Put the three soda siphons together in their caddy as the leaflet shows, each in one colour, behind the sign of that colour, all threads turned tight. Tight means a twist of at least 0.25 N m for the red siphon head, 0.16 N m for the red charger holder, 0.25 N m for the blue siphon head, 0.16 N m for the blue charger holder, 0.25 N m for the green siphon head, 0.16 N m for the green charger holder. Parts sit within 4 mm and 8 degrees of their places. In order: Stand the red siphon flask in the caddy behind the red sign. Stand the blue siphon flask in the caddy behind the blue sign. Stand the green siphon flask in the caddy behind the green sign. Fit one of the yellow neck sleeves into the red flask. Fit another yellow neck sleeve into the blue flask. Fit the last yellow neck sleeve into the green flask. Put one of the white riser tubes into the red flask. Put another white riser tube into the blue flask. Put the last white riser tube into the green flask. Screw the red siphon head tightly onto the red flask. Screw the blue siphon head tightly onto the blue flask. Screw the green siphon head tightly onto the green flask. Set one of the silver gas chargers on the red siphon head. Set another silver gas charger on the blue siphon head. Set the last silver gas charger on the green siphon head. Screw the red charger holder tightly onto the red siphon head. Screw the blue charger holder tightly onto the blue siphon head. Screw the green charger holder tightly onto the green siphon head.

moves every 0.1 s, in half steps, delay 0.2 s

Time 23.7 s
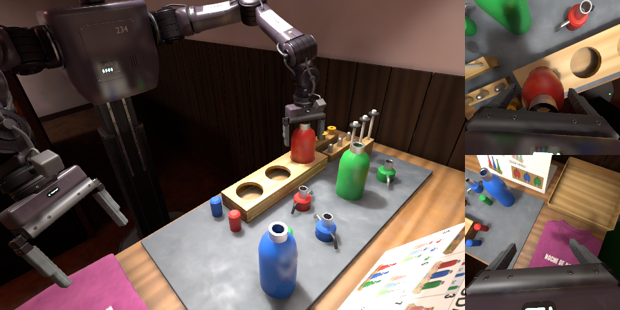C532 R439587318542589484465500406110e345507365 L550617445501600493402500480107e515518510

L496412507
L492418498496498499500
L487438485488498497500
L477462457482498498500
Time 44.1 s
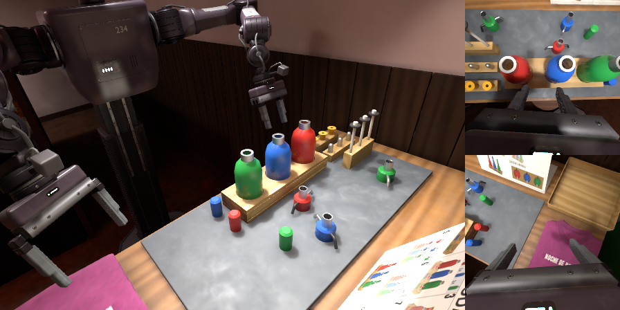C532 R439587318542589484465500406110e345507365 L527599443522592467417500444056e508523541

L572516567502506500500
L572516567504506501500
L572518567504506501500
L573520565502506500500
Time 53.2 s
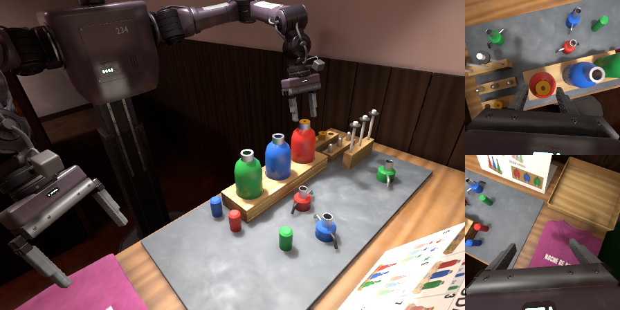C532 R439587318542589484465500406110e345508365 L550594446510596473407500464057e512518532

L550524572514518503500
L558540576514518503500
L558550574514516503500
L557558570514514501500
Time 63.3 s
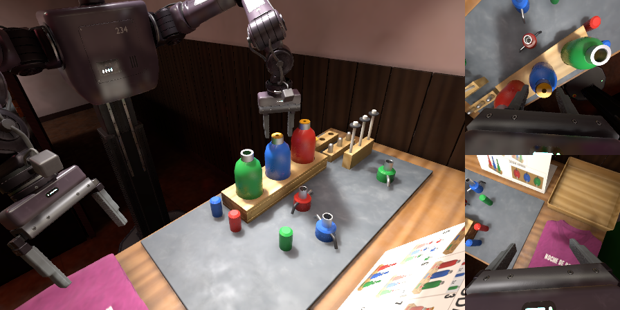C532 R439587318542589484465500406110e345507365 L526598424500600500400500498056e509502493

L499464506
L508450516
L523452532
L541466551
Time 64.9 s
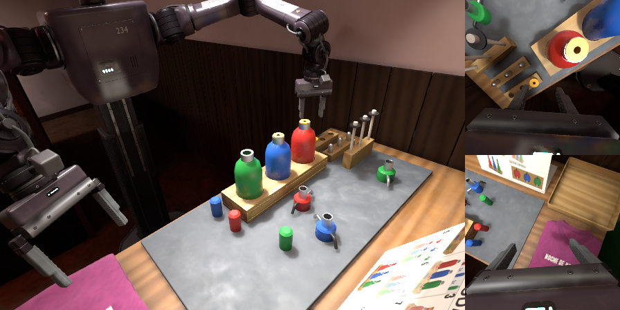C532 R439587318542589484465500406110e345508365 L561606467500600500400500498056e513513519

L507558512e507538489
L501536504
L498514501
hold
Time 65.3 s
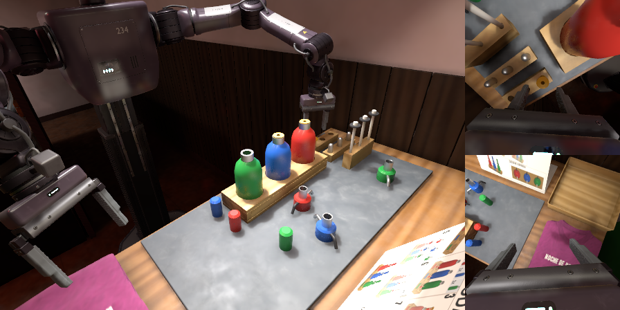C532 R440587318542589484465500406110e345508365 L567622473500600500400500498056e515523519

hold
hold
hold
hold
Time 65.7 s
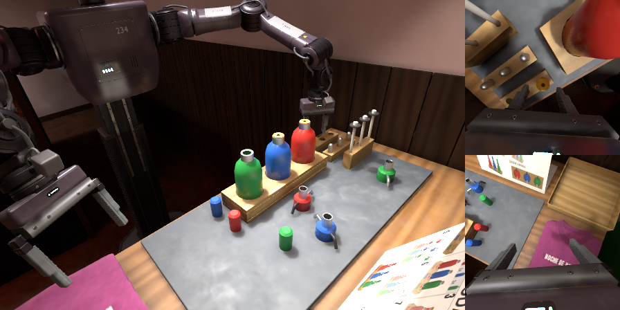C532 R439587318542589484465500406110e345508365 L567624473500600500400500498056e515524518

L496496499
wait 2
L496498501
hold
L498500501
L498514501
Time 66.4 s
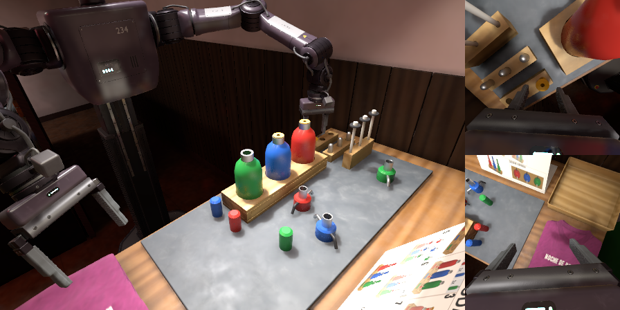C532 R439587318542589484465500406110e345508365 L566624473500600500400500498056e515524518

L498528501
L498530501
L498528501
L496516501
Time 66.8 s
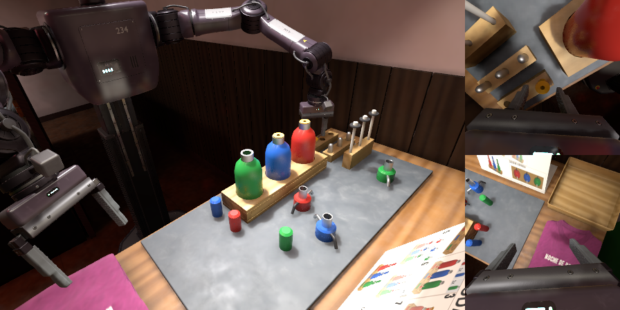C532 R439587318542589484465500406110e345508365 L567628473500600500400500498056e515525517

hold
hold
L498496501498500500473
hold
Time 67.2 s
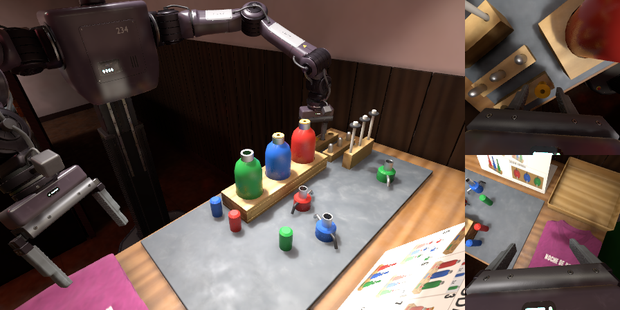C532 R439587318542589484465500406110e345508365 L566631473500600500400500498056e515527516

L498498501500500500500
hold
hold
hold
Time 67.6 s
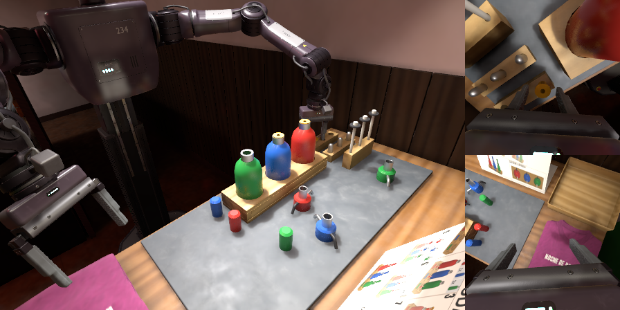C532 R439587318542589484465500406110e345508365 L567631473500600500400500498056e515527517

hold
hold
hold
hold
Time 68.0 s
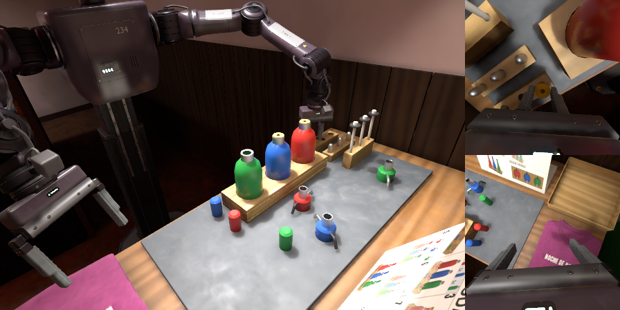C532 R439587318542589484465500406110e345508365 L567631473500600500400500498033e515527516

L498494500500500500495
L498474500
L496450501
L494426501
L494408499
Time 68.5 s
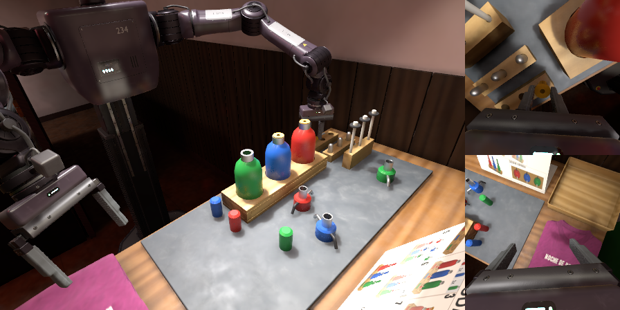C532 R440587318542589484465500406110e345508365 L567629473500600500400500498032e515526517

L489398493
L484400488
L476404480
L468408472e497464487
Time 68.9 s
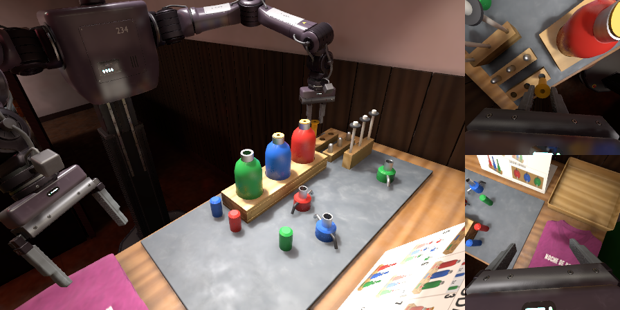C532 R439586318542589484465500406110e345508365 L566610472500600499400500498032e514519522

L460414461e495454480
L452424453e490442473
L443436447e490446467
L439444440e491454463
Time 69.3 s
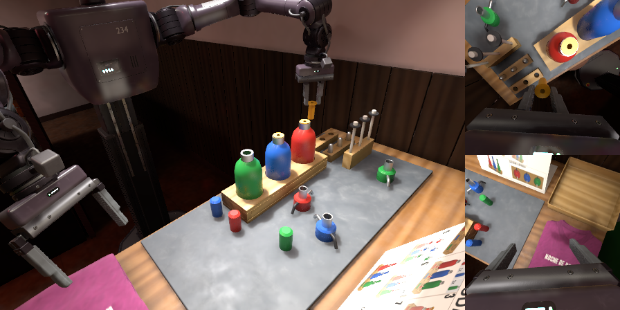C532 R440587318542589484465500406110e345507365 L560590466500600499400500498032e513511522

L436456435e492464459
L434468432e489462454
L430476432e488464450
L429482429e483462444
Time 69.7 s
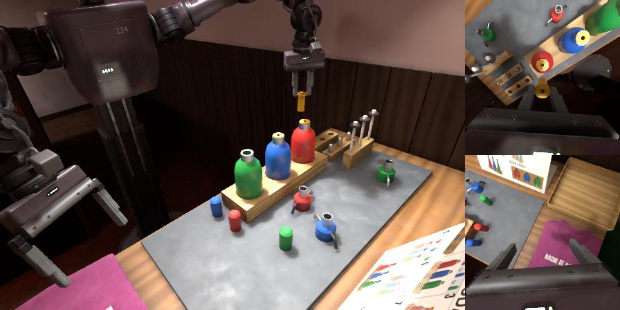C532 R439587318542589484465500406110e345508365 L547578452500600500400500498032e510500516

L427490429e484472440
L429492429
L431498430
L431504430
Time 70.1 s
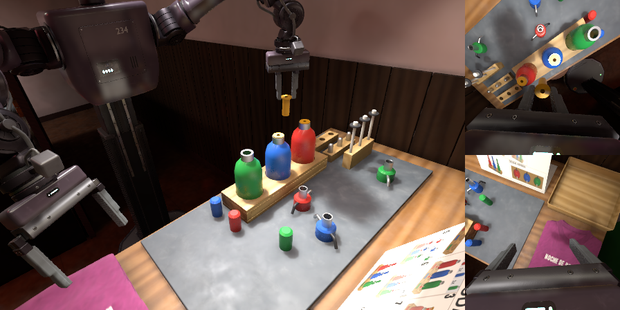C532 R439587318542589484465500406110e345508365 L534574438500600500400500498032e507492506

L429508429
L431510430
L434516432
L439520440
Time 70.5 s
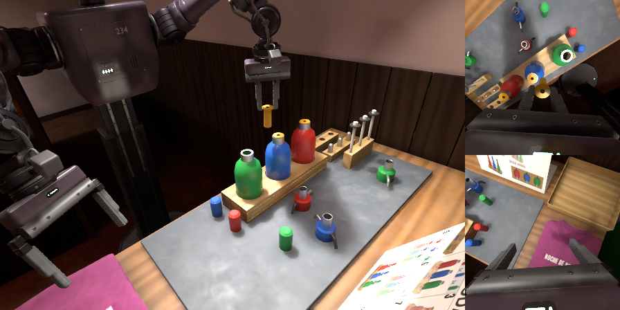C532 R439587318542589484465500406110e345508365 L516575420500600500400500498032e504492493

L455524456
L471524474e487508462
L488514491
L498504501
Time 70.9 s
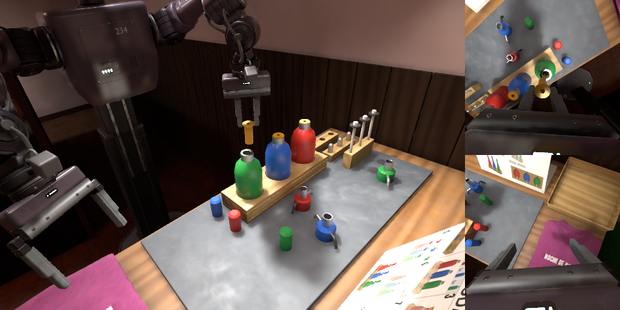C532 R439587318542589484465500406110e345508365 L503579406500600500400500498032e501494479

hold
hold
hold
hold
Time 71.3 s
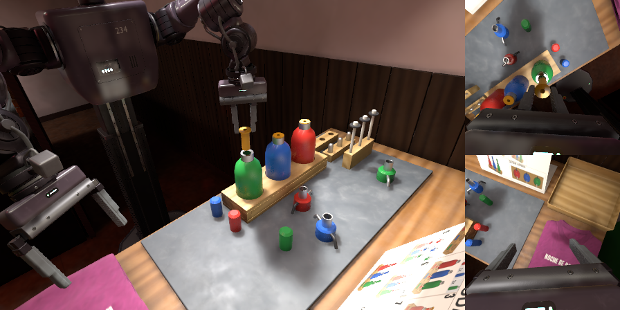C532 R439587318542589484465500406110e345507365 L502582404500600500400500498032e500494478

L501498504
L502500507
hold
hold
hold
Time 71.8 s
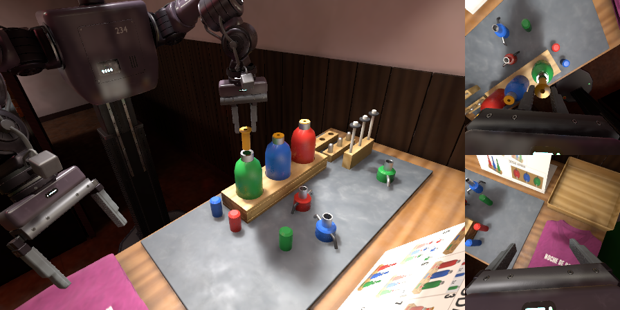C532 R439587318542589484465500406110e345507365 L502582404500600500400500498032e500494478

L500502500
L500508500
L500514502
L500520502
L499526504
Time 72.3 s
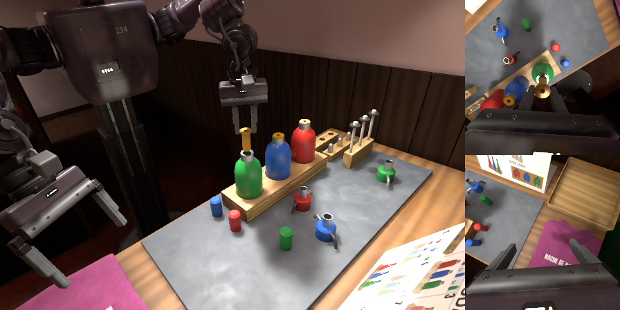C532 R439587318542589484465500406110e345507365 L502583404500600500400500498032e500495477

L499534504
L499542504
L501544504
L499536504
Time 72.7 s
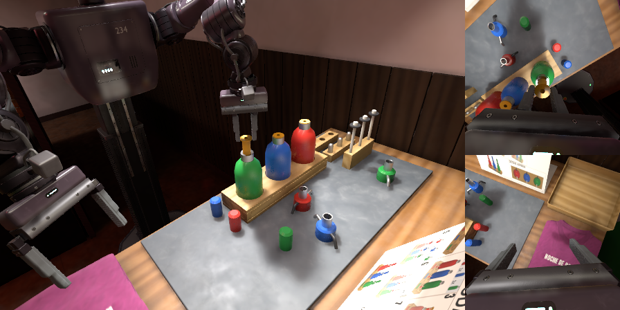C532 R439587318542589484465500406110e345507365 L502589404500600500400500498032e501498476

L500524502
L500514502
L499506504
L499502504
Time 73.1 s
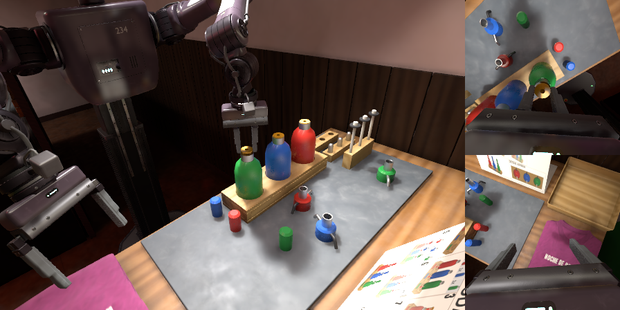C532 R439587318542589484465500406110e345507365 L502597404500600500400500498032e502502475

hold
hold
L501500504500500500524
hold
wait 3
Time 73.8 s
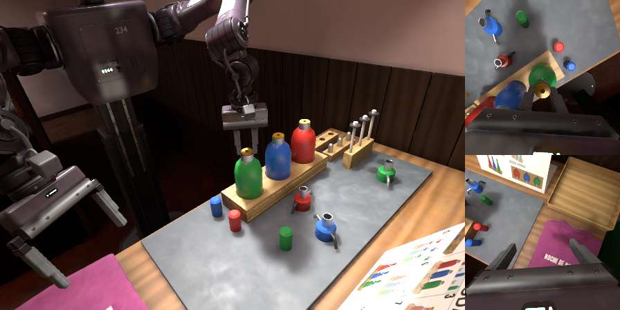C532 R439587318542589484465500406110e345507365 L502598404500600500400500498032e502502475

hold
hold
hold
L500486502500498500484
L499462504500492500500
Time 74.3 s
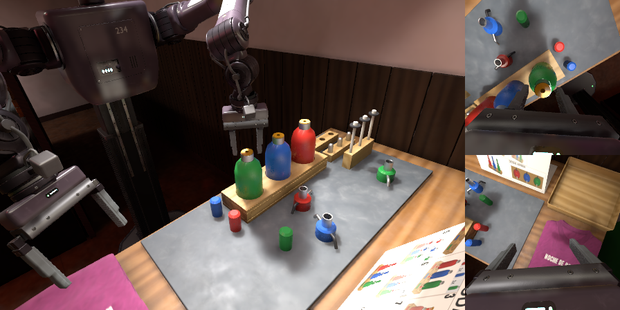C532 R439587318542589484465500406110e345507365 L502598404500600500400500498056e502503475

L508436510498484500500
L522416520498474500500
L539414532498468500500e494458532
L555424544498466500500e492454539
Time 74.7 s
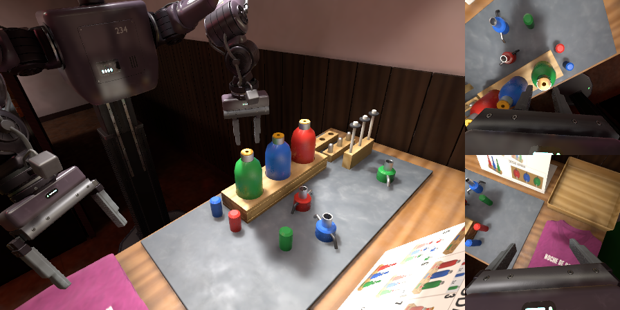C532 R439587318542589484465500406110e345507365 L503588405500600499401500489040e502499477

L567438553498468500500
L575452557498472500500
L582464559496474499500
L584472562497476497500
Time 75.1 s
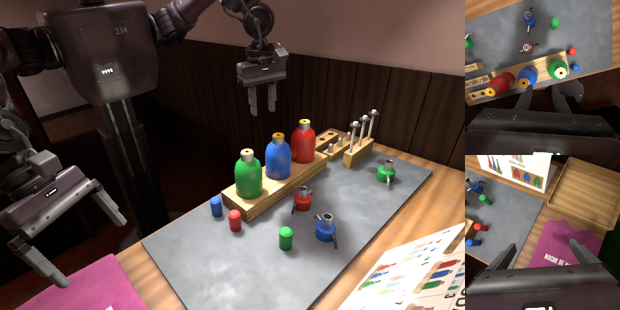C532 R439587318542589484465500406110e345508365 L516572414501600498407500464040e502490488

L583478564497478497500
L586482562495478497500
L586490562495478497500e507504531
L586494560495478495500
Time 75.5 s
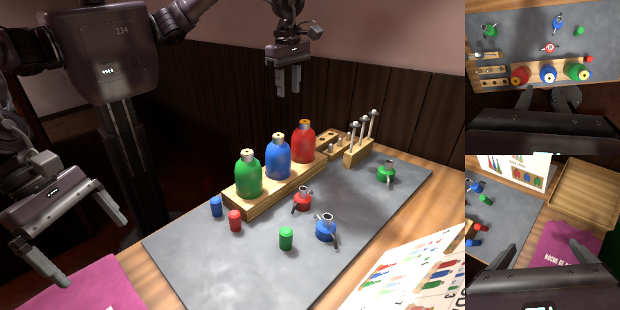C532 R439587318542589484465500406110e345508365 L533567426503600495413500450040e505490500

L589498559493478494500
L589502559493480494500
L589506559494480492500
L589510559494478492500
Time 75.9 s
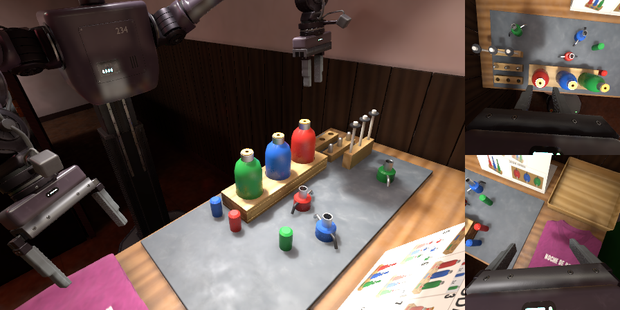C532 R439587318542589484465500406110e345508365 L555566441507599491425499434040e507492508

L587514556494478492500
L588520552494480490500
L589526548493478488500
L588532546493478488500e518546486
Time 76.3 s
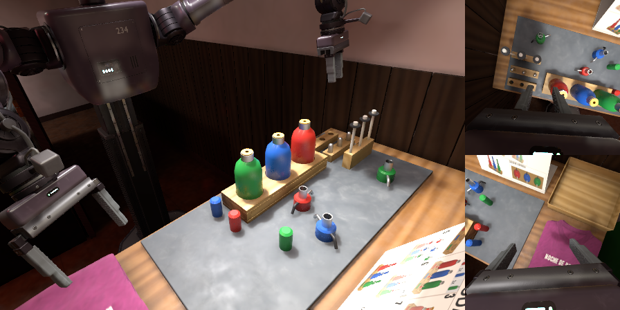C532 R439587318542589484465500406110e345508365 L576569453514598488436500423040e509497512

L587542542493480488500e517556480
L584554535493480486500e515560471
L577560523493482486500e513564464
L565568512491484486500
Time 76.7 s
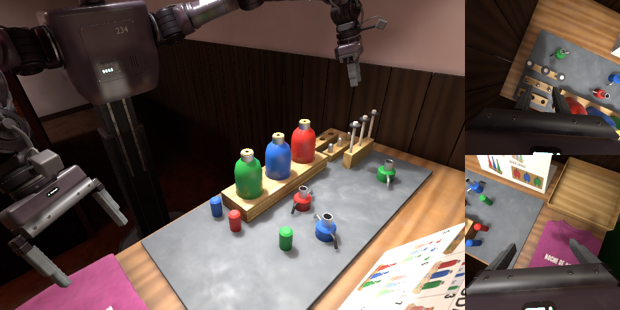C532 R439587318542589484465500406110e345508365 L596578463525596485450500414040e512506511

L550566504493488486500
L532552497497494489500
L514532493498498493500
L501512494
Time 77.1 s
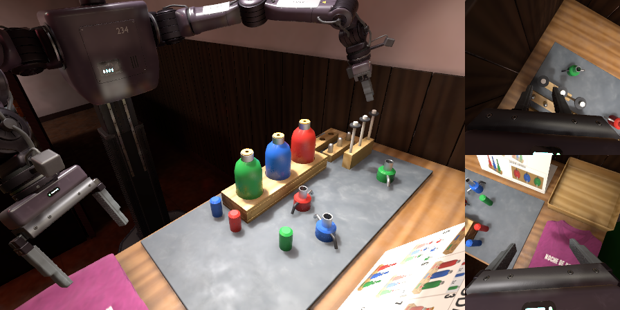C532 R440587318542589484465500406110e345508365 L610592466536592484459500409040e515518505

hold
hold
hold
hold
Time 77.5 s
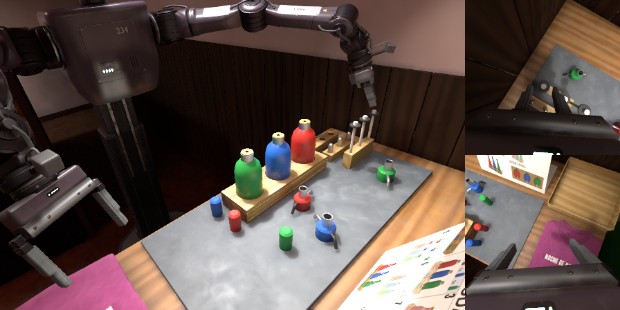C532 R439587318542589484465500406110e345508365 L612595465537591484460500408040e515522502

hold
L490496500
hold
hold
hold
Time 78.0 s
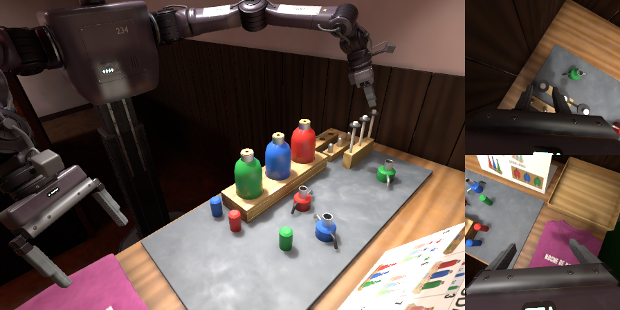C532 R440587318542589484465500406110e345508365 L612595465537591484460500408040e515521503

L494498501
hold
L496506501
L500518498
L505528497
L505530497
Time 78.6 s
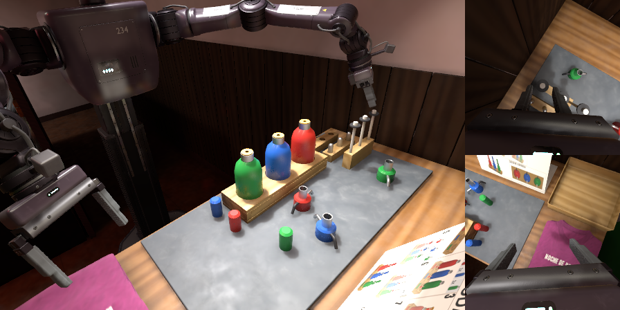C532 R439587318542589484465500406110e345508365 L612596465537591484460500408040e515522503

L502520499
L496506499
hold
hold
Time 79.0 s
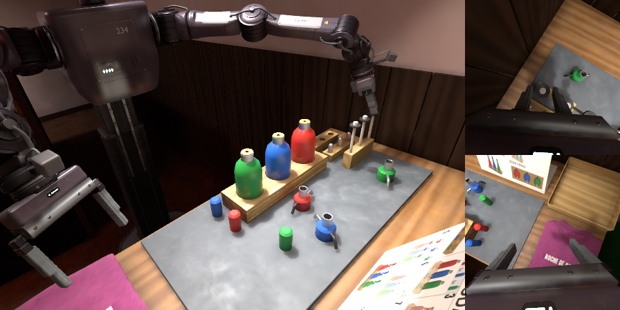C532 R440587318542589484465500406110e345508365 L614602464537591484460500408040e514529494

L491496504498500500469
hold
L493498502
hold
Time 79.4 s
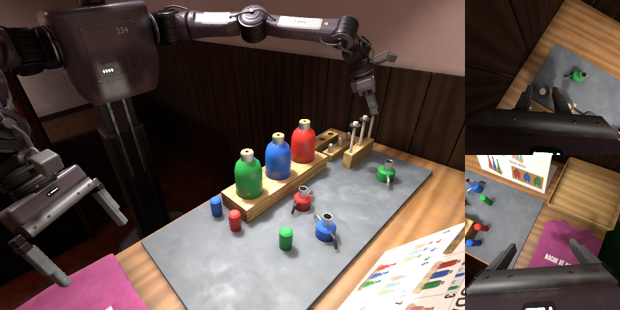C532 R439586318542589484465500406110e345508365 L614602464537591483460500408040e514529494

hold
hold
hold
L491496502500500500495
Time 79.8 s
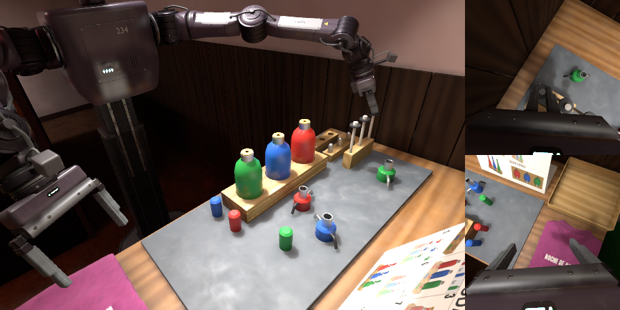C532 R440587318542589484465500406110e345508365 L614602463537591483460500408013e514529494

L491484502500500500504
L491464502
L491438504
L491414504
L482402506500508500500
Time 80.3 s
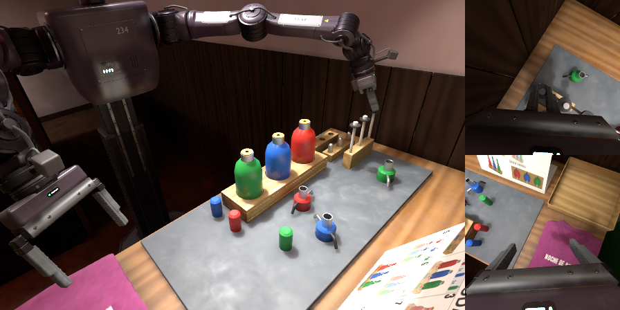C532 R440587318542589484465500406110e345508365 L614599463537591483460500408013e514527494

L467404510502520500500
L447414516500528500500
L429422512500528500500
L419430505500526500500
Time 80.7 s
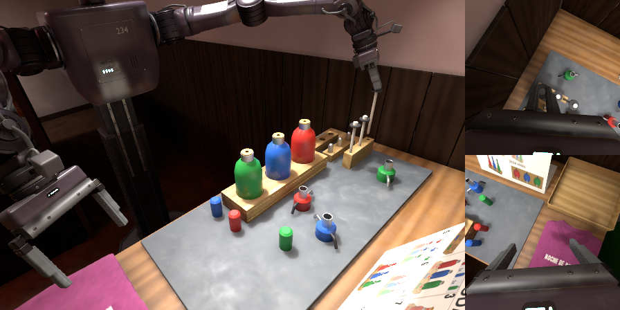C532 R439587318542589484465500406110e345508365 L612579464536591481453500412013e514515500

L411440495500526502500
L407448484500524502500
L407454475502522500500
L406458471502520500500
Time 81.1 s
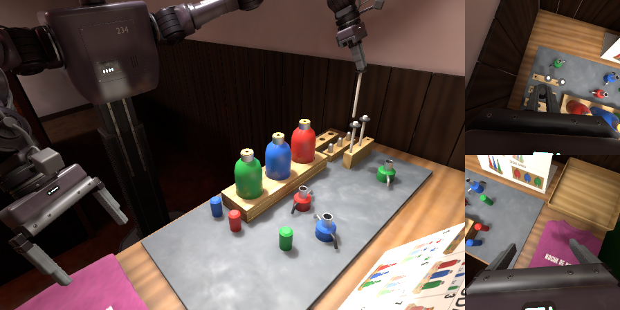C532 R439586319542589484465500406110e345508365 L595563465532591473436500423013e511507524

L405462467500520502500e491490520
L407468461500520502500e491482512
L406474456500520502500e493482504
L409482453500520502500
